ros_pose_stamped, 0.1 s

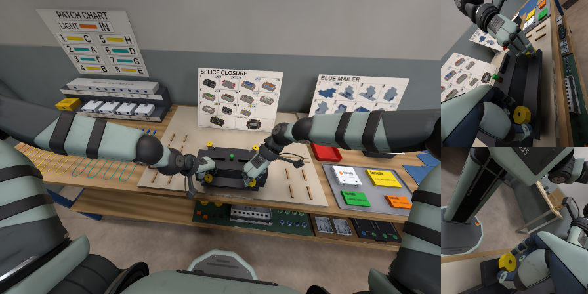R 398 -79 100, 0 0 -100, -61 79 0, 21, tips 13 16 104, 12 63 106, 6 37 62, -9 34 55. L 398 82 100, 1 0 -100, -73 69 -1, 21, tips 13 -16 105, 13 -62 106, 5 -37 62, -8 -34 56. Base. Head 6 49. Camera 132 8 583, 65 7 -75, 10 -99 0
right_pose: {position: {x: 0.3982, y: -0.0792, z: 0.0998}, orientation: {x: 0.324, y: -0.946, z: 0.000, w: 0.002}}
right_gripper: {position: 0.0211}
right_thumb: {thumb_x: 0.0127, thumb_y: 0.0161, thumb_z: 0.1042}
right_index: {index_x: 0.0124, index_y: 0.0627, index_z: 0.1057}
right_middle: {middle_x: 0.0056, middle_y: 0.0367, middle_z: 0.0619}
right_ring: {ring_x: -0.0088, ring_y: 0.0341, ring_z: 0.0553}
left_pose: {position: {x: 0.3985, y: 0.0819, z: 0.1003}, orientation: {x: -0.395, y: 0.919, z: -0.003, w: 0.002}}
left_gripper: {position: 0.0210}
left_thumb: {thumb_x: 0.0129, thumb_y: -0.0160, thumb_z: 0.1046}
left_index: {index_x: 0.0131, index_y: -0.0625, index_z: 0.1058}
left_middle: {middle_x: 0.0052, middle_y: -0.0367, middle_z: 0.0620}
left_ring: {ring_x: -0.0082, ring_y: -0.0340, ring_z: 0.0556}
base: {forward: 0.0000, left: 0.0000, turn_left: 0.000}
head: {pan: 0.103, tilt: 0.851}

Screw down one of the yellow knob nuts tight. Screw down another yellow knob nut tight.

right_pose: {position: {x: 0.3985, y: -0.0792, z: 0.0999}, orientation: {x: 0.328, y: -0.945, z: 0.000, w: 0.002}}
right_gripper: {position: 0.0213}
right_thumb: {thumb_x: 0.0120, thumb_y: 0.0163, thumb_z: 0.1042}
right_index: {index_x: 0.0123, index_y: 0.0626, index_z: 0.1057}
right_middle: {middle_x: 0.0056, middle_y: 0.0367, middle_z: 0.0614}
right_ring: {ring_x: -0.0088, ring_y: 0.0341, ring_z: 0.0548}
left_pose: {position: {x: 0.3986, y: 0.0819, z: 0.1004}, orientation: {x: -0.395, y: 0.919, z: -0.003, w: 0.002}}
left_gripper: {position: 0.0212}
left_thumb: {thumb_x: 0.0130, thumb_y: -0.0158, thumb_z: 0.1046}
left_index: {index_x: 0.0130, index_y: -0.0631, index_z: 0.1058}
left_middle: {middle_x: 0.0052, middle_y: -0.0361, middle_z: 0.0618}
left_ring: {ring_x: -0.0082, ring_y: -0.0340, ring_z: 0.0557}
